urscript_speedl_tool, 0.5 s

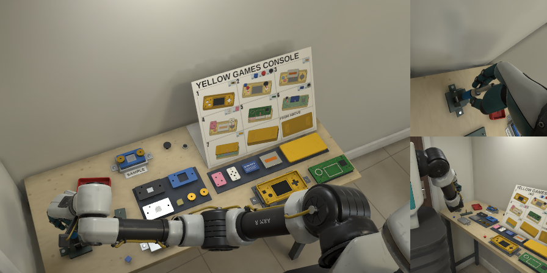R -315 1054 481, 0 100 0, -92 0 39, 19, tips 16 29 124, 25 63 126, 6 63 125, -10 43 56, -22 41 52. Base. Camera 1993, 3 80 60, 100 -4 0

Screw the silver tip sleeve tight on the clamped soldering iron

speedl(in_tool([-0.002, 0.003, -0.001, -0.01, -0.01, -1.87]), a=5)
rq_move(184)
set_thumb([-0.002, 0.003, 0.000])
set_index([-0.002, -0.002, 0.001])
set_middle([0.002, -0.001, 0.000])
set_ring([0.000, -0.006, 0.013])
set_little([0.002, -0.003, 0.012])
set_base([0.000, 0.000, 0.000])
